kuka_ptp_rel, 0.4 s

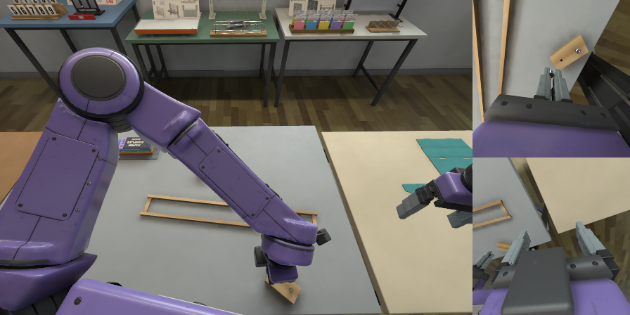R joints 149 89 44 126 -38 -125 81, 379 -360 1019, 0 0 -100, 0 -100 0, 94. L joints 117 2 69 125 84 70 21, 243 -48 904, 0 0 -100, -96 -28 0, 10. Torso joints 740. Base. Camera 124 13 1449, 61 12 -79, 19 -98 0

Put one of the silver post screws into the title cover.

R: PTP_REL {A1 0.05, A2 0.13, A3 0.05, A4 -0.01, A5 0.11, A6 -0.21, A7 0.04}
L: PTP_REL {A1 2.86, A2 18.25, A3 -9.26, A4 3.95, A5 -1.36, A6 0.15, A7 22.22}
L: GRIP(0.2)
